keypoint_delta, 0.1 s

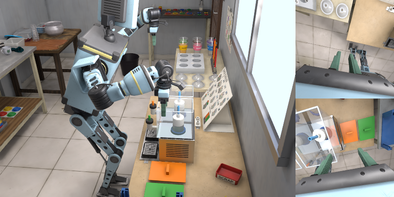R 56 742 1190, 0 100 0, -13 0 -99, 80. L 25 690 1998, 0 100 0, -13 0 -99, 25. Base. Camera 1109, -2 50 87, 100 3 0

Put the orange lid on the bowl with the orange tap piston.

R500500501 L500500501 B510477500
